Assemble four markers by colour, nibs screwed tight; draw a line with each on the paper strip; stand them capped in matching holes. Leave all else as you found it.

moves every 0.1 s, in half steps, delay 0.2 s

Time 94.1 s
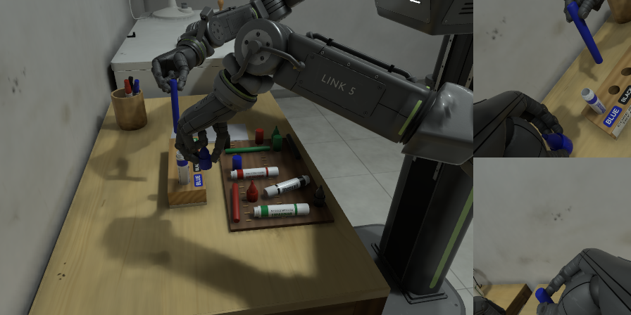C532 R470560405526534409404500473002t513529604i514550605m506538553r491536547l482535542e523544514 L486577371500600500600500491015t513476604i520448605m506448605r492465547l482465543e574547333

L503498504
hold
hold
Lt500489497m499505498r500499500
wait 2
R506496485
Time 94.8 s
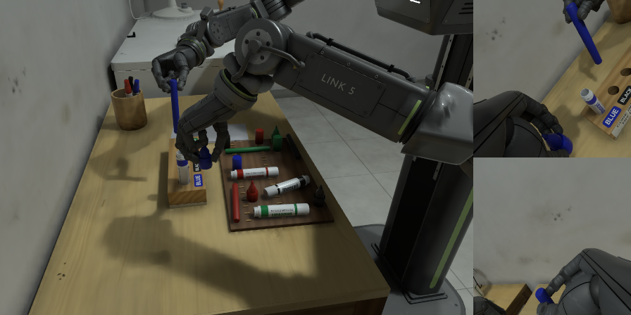C532 R470560405526534409404500473002t513529604i514550605m506538553r491536547l482535542e523544514 L486577371500600500600500491015t512476604i520448605m505448605r492464547l482465543e574547333

R508494466
R512494441
R515496427
R514498433
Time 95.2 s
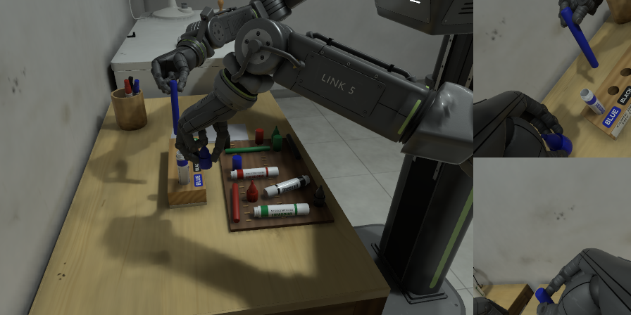C532 R470560402526534409404500473002t513529604i514550605m506538553r491536547l482535542e522544512 L486577371500600500600500491015t511476604i520448605m505448605r492464547l482465543e574547333

R511502452
R508502475
R505500491 L501498503
hold
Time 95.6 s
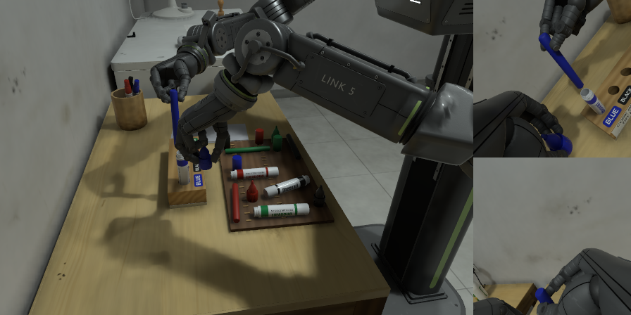C532 R472560391526534410404500473002t513529604i514550605m506538553r491536547l482535542e522547502 L486577371500600500600500491015t511476604i520448605m505448605r492464547l482465543e574547333

hold
hold
Rt502509497
hold
hold
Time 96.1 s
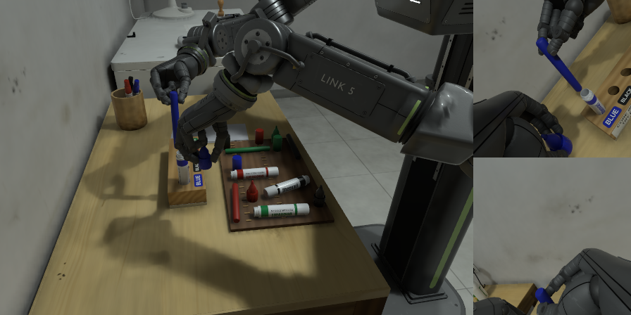C532 R472560391526534409404500473002t513529604i514550605m506538553r491536547l482535542e523548501 L486577371500600500600500491015t511476604i520448605m505448605r492464547l482465543e574547333

R503498504
hold
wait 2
R502502501503500499500
R504504502504500500500
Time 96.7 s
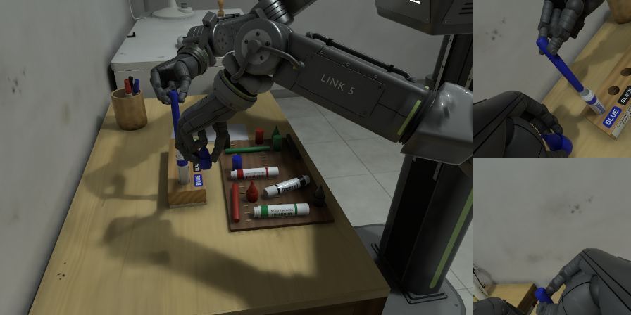C532 R472560391526534409404500473002t514529604i514550605m506538553r491536547l482535542e523548501 L486577371500600500600500491015t511476604i520448605m505448605r492464547l482465543e574547333

R504508500506500501500
R504508500506500501500 Lt502490497
hold
hold
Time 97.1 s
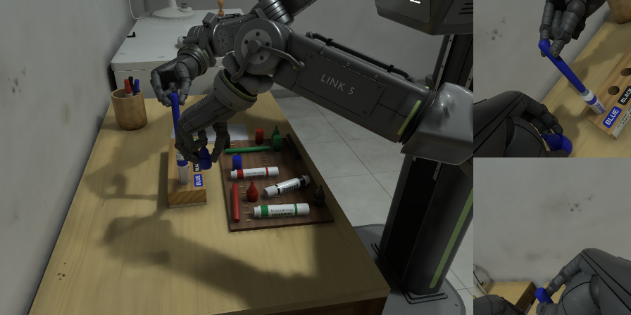C532 R472561391526536410404500473002t514529604i514550605m506538553r491536547l482535542e523548501 L486577371500600500600500491015t511476604i520448605m505448605r492464547l482465543e574547333

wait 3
R504500500
R504502500
R504506500
R504508502
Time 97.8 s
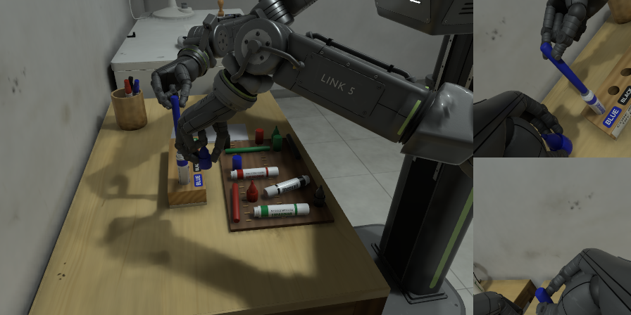C532 R473562391526538411404501473002t514529604i514550605m506538553r491536547l482535542e523548500 L486577371500600500600500491015t512476604i520448605m505448605r492464547l482465543e574547333

R504510502
R502510501
R502510501
R502508501
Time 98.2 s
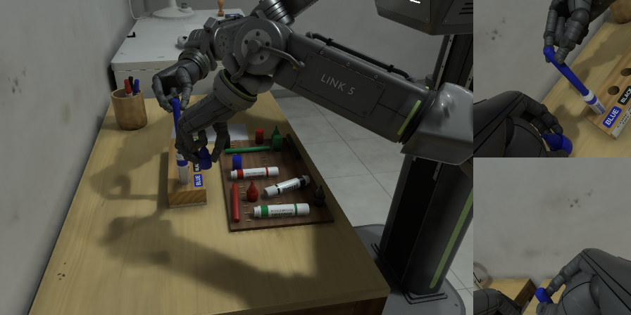C532 R473564390526538411404501473002t514529604i514550605m506538553r491536547l482535542e523549500 L486577371500600500600500491015t512476604i520448605m505448605r492464547l482465543e574547333

hold
hold
hold
R504506502
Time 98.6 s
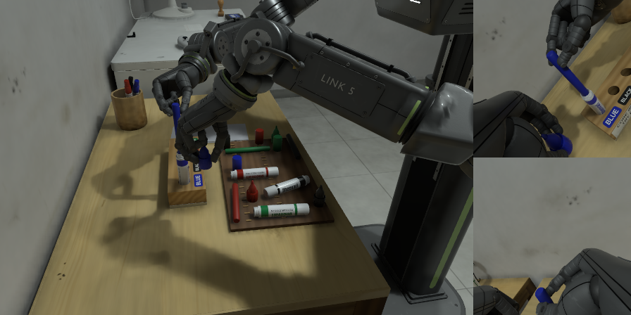C532 R473566390526538411404501473002t514529604i514550605m506538553r491536547l482535542e523549500 L486577371500600500600500491015t512476604i520448605m505448605r492464547l482465543e574547333

R504514502
R504528502e496496498
R502540501
R501552503
R502558501
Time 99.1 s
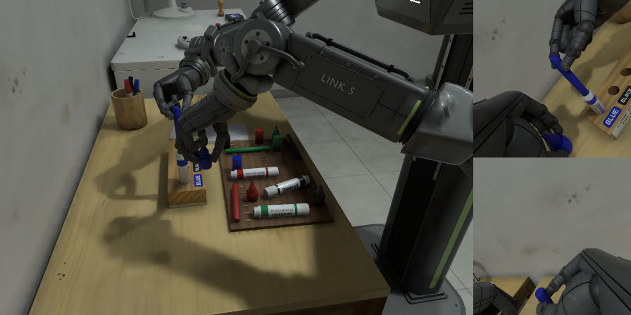C532 R473568390526538411404501473002t514529604i514550605m506538553r491536547l482535542e523549500 L486577371500600500600500491015t512476604i520448605m505448605r492464547l482465543e574547333

R502558501t500509498i501490497e494492486
R501552503e502504483
R501540503e511514483
R503530504e516522486
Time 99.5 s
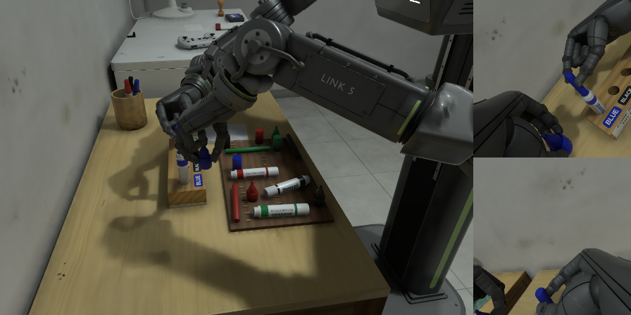C532 R473577390526537411404501472002t514529604i514549605m506538553r491536547l482535542e522548498 L486577371500600500600500491015t512476604i520448605m505448605r492464547l482465543e574547333

Re513516488
R504508502e506510492
Re502504496
hold
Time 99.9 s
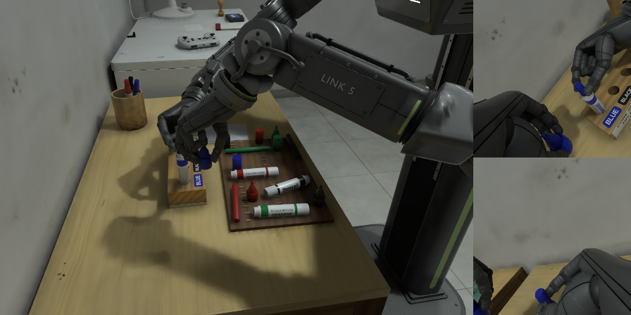C532 R473584390526538411404501473003t513528605i513549606m506538553r491536547l482535542e524551496 L486577371500600500600500491015t512476604i520448605m505448605r492464547l482465543e574547333

hold
hold
hold
hold
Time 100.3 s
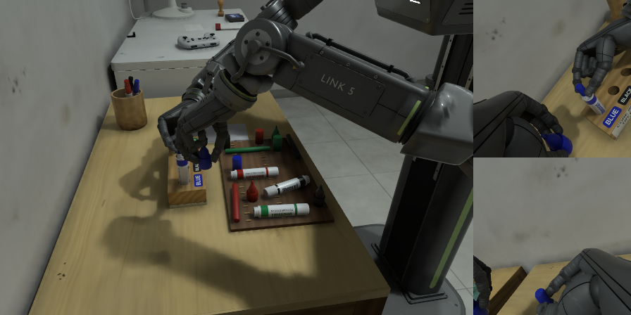C532 R473584390526538411404501473003t513528605i513549606m506538553r491536547l482535542e525551496 L486577371500600500600500491015t512476604i520448605m505448605r492464547l482465543e574547333

R504494502
hold
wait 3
Rt500505499i500495499
Rt501500500i500499500
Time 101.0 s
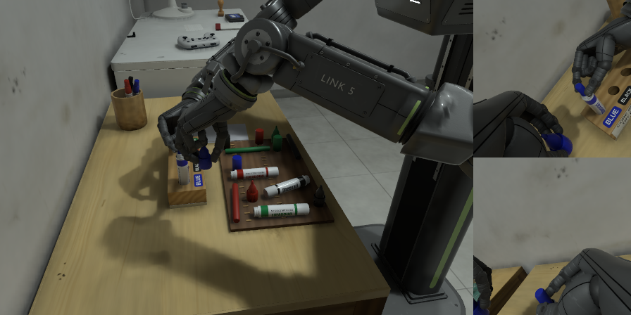C532 R473584390526538411404501473003t513528605i513549606m506538553r491536547l482535542e524551496 L486577371500600500600500491015t512476604i520448605m505448605r492464547l482465543e574547333

Rt500499500i500501500
Rt500498500i500501500
Rt500498500i500502500
Rt500498500i500503500
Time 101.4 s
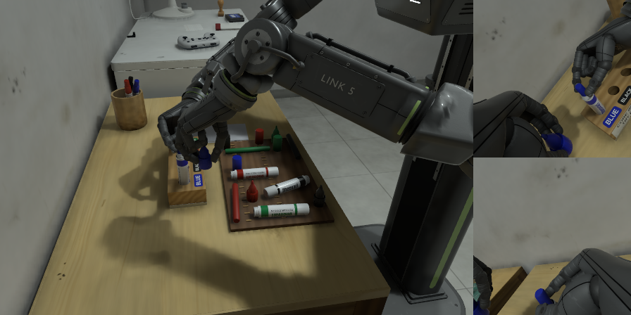C532 R473584390526538411404501473005t513527605i513551606m506538553r491536547l482535542e524551496 L486577371500600500600500491015t512476604i520448605m505448605r492464547l482465543e574547333

Rt500493499i500508499m500499503r500499503l500499503
Rt500492499i500509499m500498504
Rm500499506r500498506l501498505
Rm500500505r500500503l500499502
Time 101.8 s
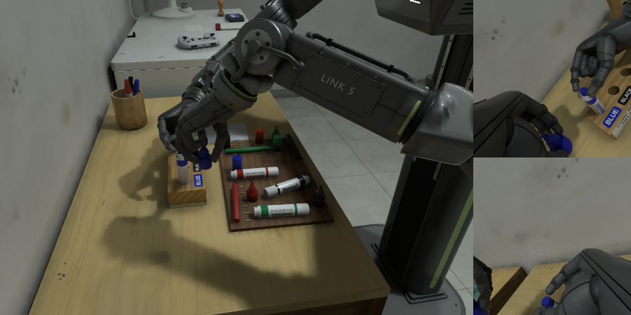C532 R473584390526538411404501473012t513522605i513556605m506537555r491536548l482535544e524551496 L486577371500600500600500491015t512476604i520448605m505448605r492464547l482465543e574547333

Rm500501505r500500503l501498503
hold
R502502501r500500502
R502510501497498501500l500500501
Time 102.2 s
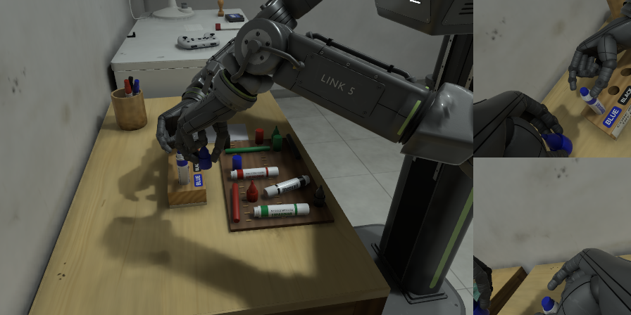C532 R473584390526538411404501473019t513517604i513561605m506537561r491535553l482532548e524551496 L486577371500600500600500491015t512476604i520448605m505448605r492464547l482465543e574547333

R502524501496494500500r500500501
R504540502493492501500
R504546502493490501500r500499501l500501501
R504542502493492501500
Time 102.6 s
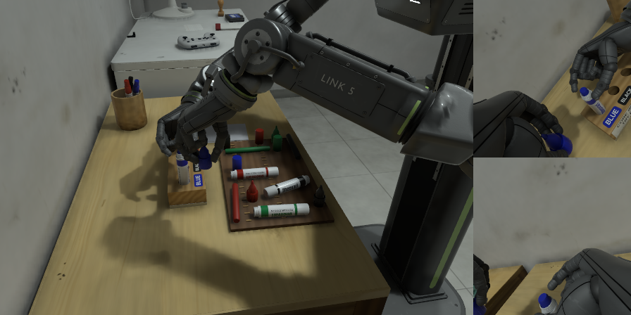C532 R472586390527537411404500471019t513517604i513561605m506537562r491535554l482532549e527554494 L486577371500600500600500491015t512476604i520448605m505448605r492464547l482465543e574547333

R504530500
hold
hold
hold
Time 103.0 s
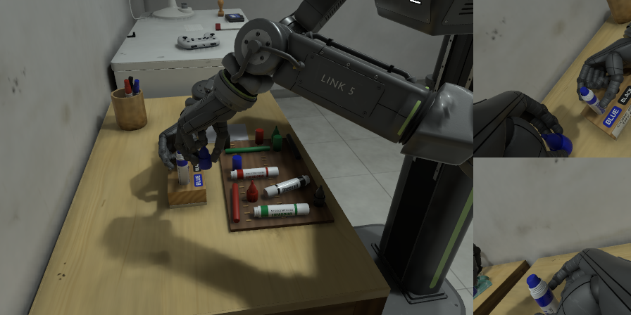C532 R473593390531533411406499467019t513517604i513561605m506537562r491534555l482533550e534560486 L486577371500600500600500491015t512476604i520448605m505448605r492464547l482465543e574547333

hold
R501498503500498500500t500502500i500499500
Rt500504500i500497500
R500498504t500504500
Rt500504500i500497500
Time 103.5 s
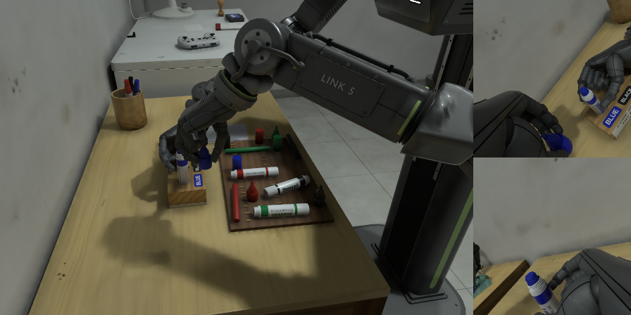C532 R473593390531533411406499466019t513518604i513561605m506537562r491534555l482533550e534561485 L486577371500600500600500491015t512476604i520448605m505448605r492464547l482465543e574547333

R503500504501500503500t500503500i500497500
Rt499503500i499497500
Rt499503500i499497500
R501498503t500503500i500496500
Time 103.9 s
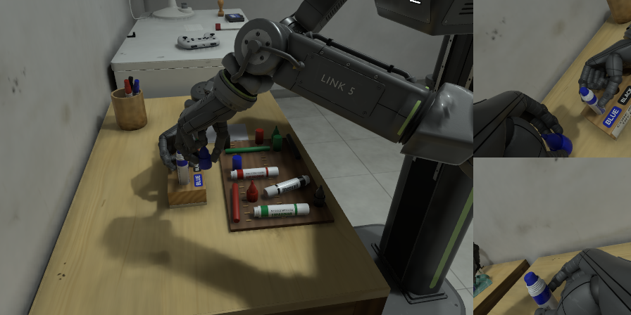C532 R473594390532534411406499466012t513523604i513557605m506537562r491534555l482533550e534561485 L486577371500600500600500491015t512476604i520448605m505448605r492464547l482465543e574547333

Rt500503500i500496500
Ri500497499
Rt501507498i501494498m500500498r500500499l501500499
Rt501511497i502490497m500500497r500500497l501500498
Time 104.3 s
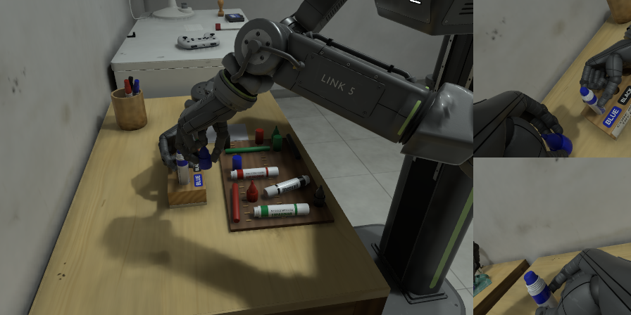C532 R473594390532534411406498466009t512524605i513555605m506537562r491534555l482533550e534561485 L486577371500600500600500491015t512476604i520448605m505448605r492464547l482465543e574547333

hold
Rt501511497i502489497m500500497l501500498
Rr500500498l501500498
Ri501489497m500500497r500500498
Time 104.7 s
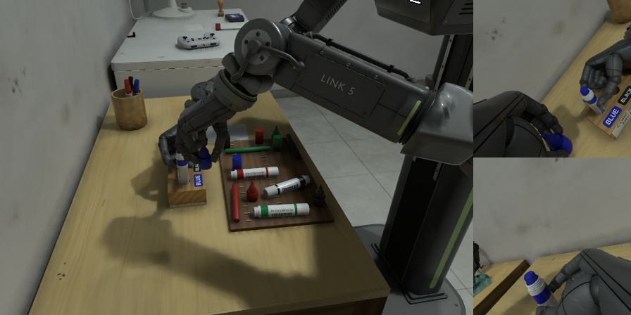C532 R473594390532534411406498466007t513525604i513554605m506537559r491534553l482533548e534561485 L486577371500600500600500491015t512476604i520448605m505448605r492464547l482465543e574547333

Rr500500498l500500498 L497498510500498500500e491492500
L489496521500496500500e476488503
Rm500500498r500500498l500500498 L473492540500486500500e454486515
L456490563500474500500e428488535
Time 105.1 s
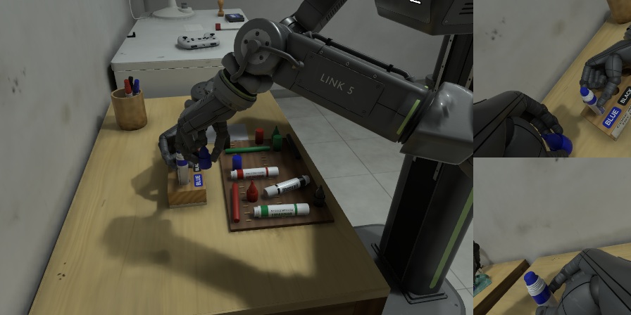C532 R473594390532534411406498466007t513525604i513554605m506537556r492534551l482533546e534561485 L486577372500600500600500491015t512476604i520448605m505448605r492464547l482465543e574547333

L447490576500458500500e411488551
Rm500501498r500501498l500501499 L446496580500448500500e402472555
L455500567499446502500e406444539
L469504547499454502500e419428522
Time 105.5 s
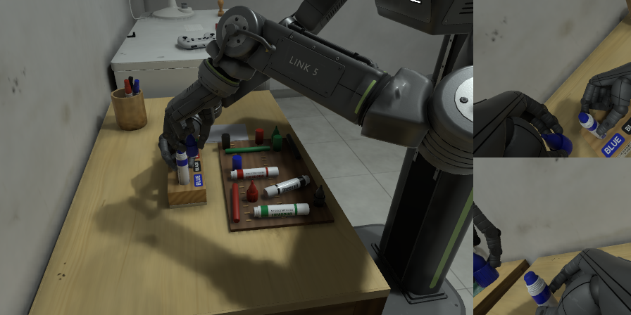C532 R473594390532534411406498466007t513525604i513553605m506537554r492533549l482533544e534560485 L478576382501600500600499508015t512476604i520448605m505448605r492464547l482465543e563545337

L484504523499468502500e446436508
Le471462503
hold
hold
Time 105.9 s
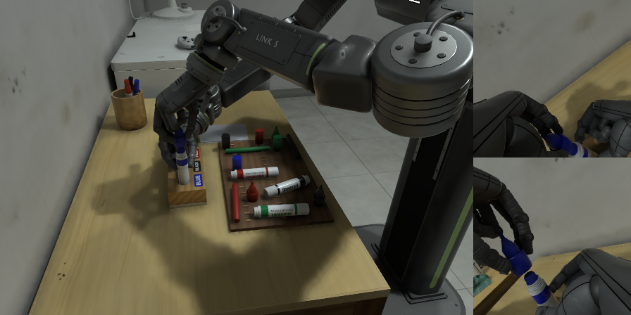C532 R473594390532534411406498466008t513525604i513553605m506538553r492534548l482534544e534561485 L473577389500600500595500531015t512476604i520448605m505448605r492464547l482465543e550535342

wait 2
L504502502501500503500
L504508502e499496497
L504516502502500505500e500494496
L504520502e500492496
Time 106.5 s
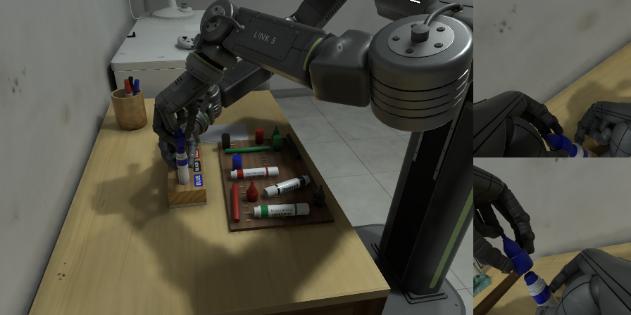C532 R473594390532534411406498466008t513525604i513553605m506538553r492534548l482534544e534560485 L473577389500600500594500534015t512476604i520448605m505448605r492464547l482465543e548533342

L504518502e499494497
L502516501e496492500
L502510501e494490499
L502506501e494488499
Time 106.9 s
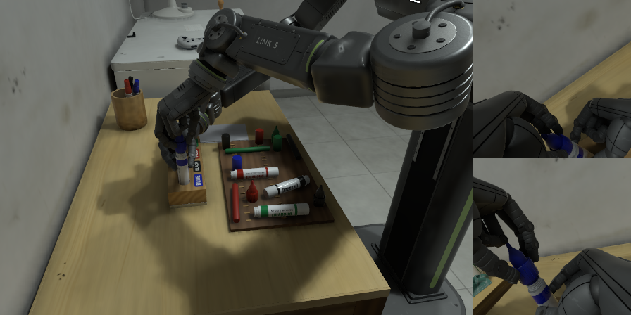C532 R473594390532534411406498466008t513525604i513553605m506538553r492534548l482534544e534560485 L473580389498600501594502534015t512476604i520448605m505448605r492464547l482465543e549532341

Le496492500
hold
hold
hold
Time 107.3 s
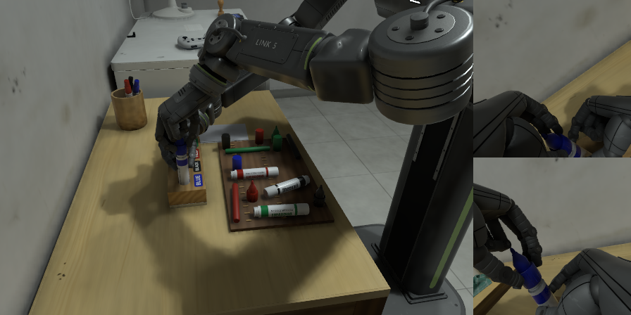C532 R473594390532534411406498466008t513525604i513554605m506538553r492534548l482534544e534561485 L473581389497600501594502534015t512476604i520448605m505448605r492464547l482465543e548530341

L502500501496544500500
L501502503492590498500t502489497i499506498m500506498
L504500502489624499500e523458455
L504500502488636501500
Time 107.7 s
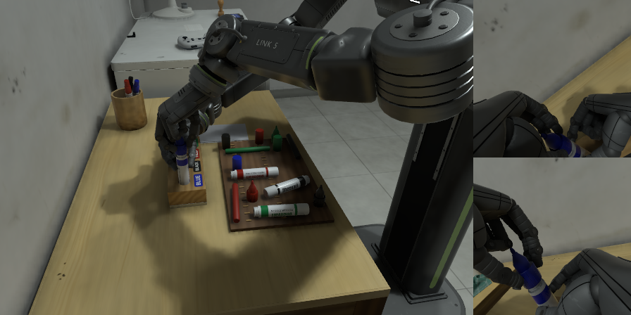C532 R473594390532534411406498466008t513525604i513554605m506538553r492534548l482534544e534561485 L473581389498600500596502529015t512476604i520448605m505448605r492464547l482465543e548530340

L504500500489634503500t501488497
L502500501492632507500
L500498500494630508500
L501498498495630511500
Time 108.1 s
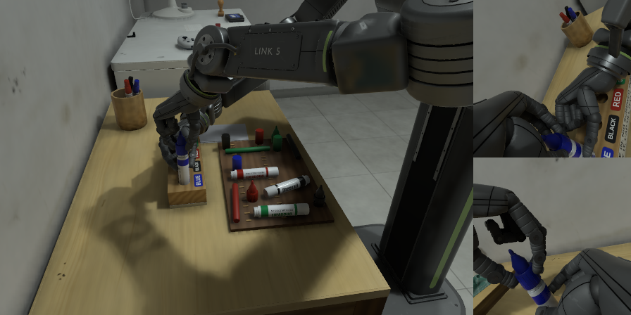C532 R473594390532534411406498466008t513525604i513553605m506538553r492534548l482534544e534561485 L474582389497600494585500448015t512476604i520448605m505448605r492464547l482465543e551522334

L502498501496634512500
L504498502500638513500
L504498502502640514500
L505500503504638513500e427494591
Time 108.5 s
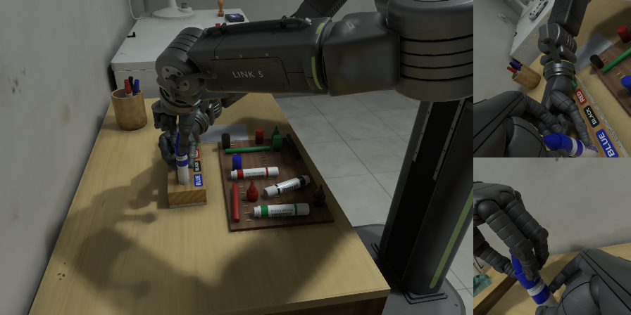C532 R473594390532534411406498466008t513525604i513554605m506538553r492534548l482534544e534561485 L473581389487599495526499403015t513476604i520448605m505448605r492464547l482465543e549522336

L504498502504608509500
L503496504504564506500
hold
L504498502
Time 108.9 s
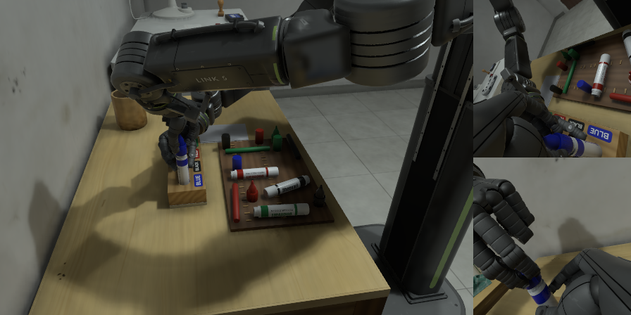C532 R473594390532534411406498466008t513525604i513554605m506538553r492534548l482534544e534560485 L473581389482598509456500410015t512476604i520448605m505448605r492464547l482465543e539523348

L504498502500502500500
L502498501
hold
hold
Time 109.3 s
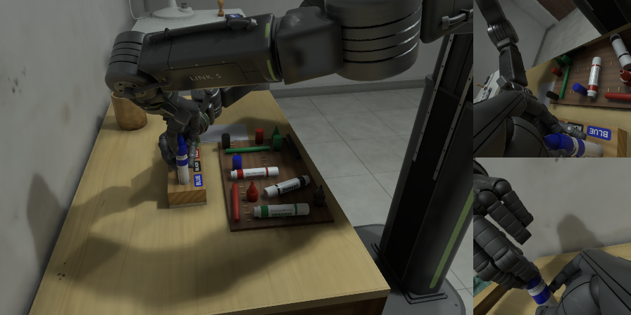C532 R473594390532534411406498466008t513525604i513554605m506538553r492534548l482534544e534560485 L473581389482598511450500413015t512476604i520448605m505448605r492464547l482465543e537522351

Rt501514496i502487496r500501500l500501499 L504498502498488499500t500493498i500504499m500504498e499486493
Rt502518494i503483494 L503498504497472496500t500498500i500501500m500501500
Rt502519493 L503498504496436491500t500501500i500499500m500499500
Rt502520493i503481493r499501499 L501498503496402487500t500501500i500498500m500498500e537488440
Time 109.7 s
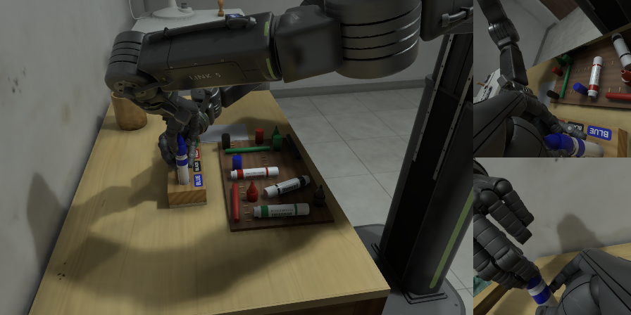C532 R473594390532534411406498466008t513526604i513553605m506538553r492535547l482535543e534560485 L473581389482598510453500412016t512476604i520448605m505448605r492464547l482465543e537522351

Rt502519493 L501498503497378483500t501502500i500497500m500498500
L501498503503368481500t501502500i500497500m500497500
L500496504506370483500t500502500e531458453
L500496504510372485500t500501500i500498500m500496500r500500501l500500501
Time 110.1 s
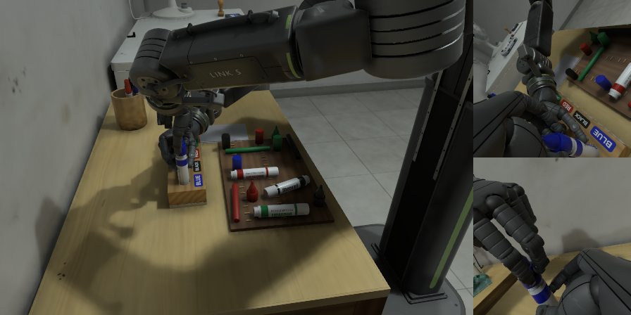C532 R473594390532534411406498466007t513526604i513554605m506538553r491536547l482535543e534560485 L473582389488599498507498400020t512478604i520445605m505445606r492464547l482465543e543519342

L499496502513380488500i500498500r500502503l500501503
L501498503514388489500r500503504e499444493
L504498502515390492500r500501504l501501504
L504498502517384493500i500499500r500500503l500500503
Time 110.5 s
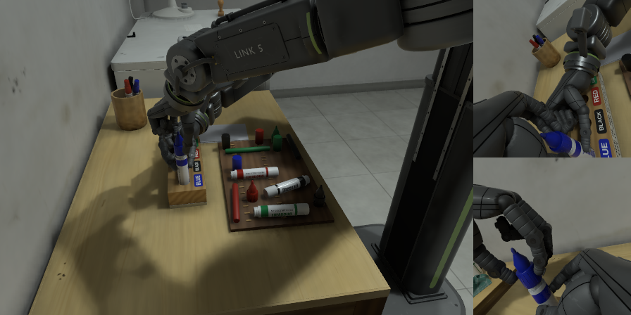C532 R473594390532534411406498466007t513526604i513554605m506538553r491536547l482535543e534561485 L473582389499600497566499425025t512479604i520443605m505442606r492464548l482465544e547511335

L500498500520374497500r500500502
L498498499521366502500r500500502l500500501e496546512
L499498497521362506500l500500501
L503498499520362510500r500500502l501501502e476546537
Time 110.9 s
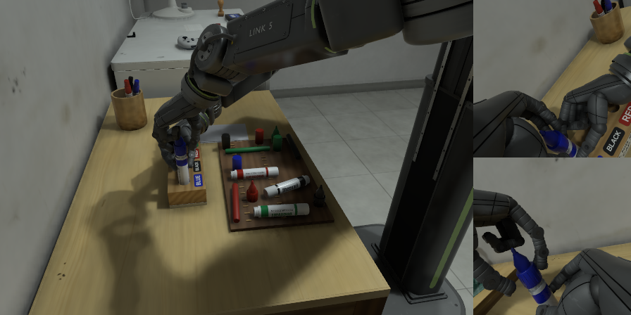C532 R473594390532534411406498466007t513526604i513554605m506538553r491536547l482535543e534561485 L474582389503600507598498482026t512480604i520442605m505441606r492466553l482466548e547509334

L504500500514376512500e466534548
L504500500509416509500
hold
hold
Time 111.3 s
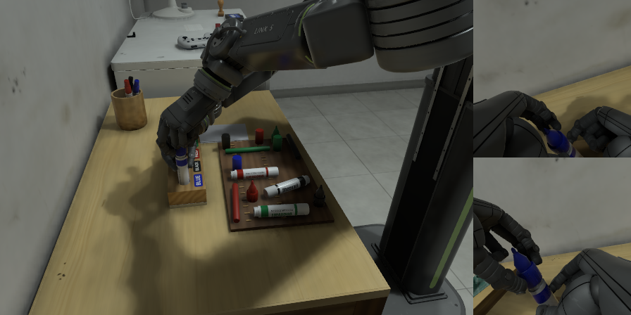C532 R473594390532534411406498466007t513526604i513554605m506538553r491536547l482535543e534560485 L473582389489598517583499556026t512480604i520441605m505441606r492466555l482467550e544517339

hold
hold
L501500503498502499500m500502499e493490505
L501500503498506499500t500496500i500504500m500506499e494486504
